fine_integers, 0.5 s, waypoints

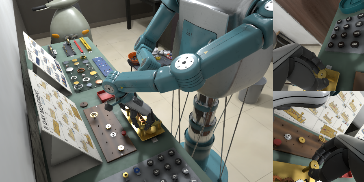R 414 -68 82, 0 0 -100, 89 -47 0, 19, tips 15 29 124, 24 63 126, 6 63 126. L 414 75 81, 0 0 -100, 80 -60 0, 20, tips 15 -28 124, 24 -63 126, 6 -63 126. Base. Camera 692 640 717, -34 -73 -59, -89 45 -4
41416,-6828,8163,26879,16235,7,1876,1522,2904,12427,2391,6307,12562,614,6252,12557,41368,7470,8147,-28060,-14096,27,2041,1523,-2753,12444,2375,-6281,12552,607,-6307,12570,0,0,0

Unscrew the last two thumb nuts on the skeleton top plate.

41367,-6822,8153,16299,26886,-76,76,1722,4904,11727,2236,5267,12215,610,5399,12137,41437,7428,8123,-18381,-25455,-53,126,1681,-5018,11764,2180,-5237,12203,620,-5350,12063,2,2,0
